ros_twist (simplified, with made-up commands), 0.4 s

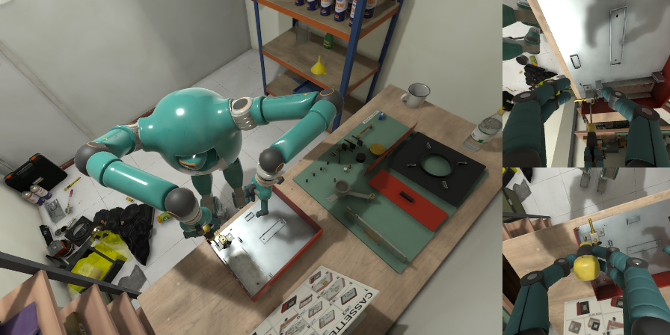R 498 27 198, -7 -1 -100, -30 95 1, 22, tips 0 -21 144, 12 17 145, -12 19 146. L 428 192 142, 11 -35 -93, 96 27 1, 46, tips 0 32 145, 12 -31 147, -12 -31 146. Base. Camera 820 223 972, -56 -1 -83, 17 98 -13

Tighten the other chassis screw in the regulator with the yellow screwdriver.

right_twist: {linear: {x: 0.000, y: -0.001, z: 0.018}, angular: {x: 0.00, y: 0.00, z: 0.33}}
right_gripper: {position: 0.007}
right_thumb: {thumb_x: 0.000, thumb_y: -0.013, thumb_z: 0.012}
right_index: {index_x: 0.000, index_y: 0.010, index_z: 0.008}
right_middle: {middle_x: 0.000, middle_y: 0.009, middle_z: 0.006}
left_twist: {linear: {x: 0.000, y: 0.000, z: 0.000}, angular: {x: 0.00, y: 0.00, z: 0.00}}
left_gripper: {position: 0.045}
left_thumb: {thumb_x: 0.000, thumb_y: 0.000, thumb_z: 0.000}
left_index: {index_x: 0.000, index_y: 0.000, index_z: 0.000}
left_middle: {middle_x: 0.000, middle_y: 0.000, middle_z: 0.000}
cmd_vel: {linear: {x: 0.000, y: 0.000}, angular: {z: 0.000}}
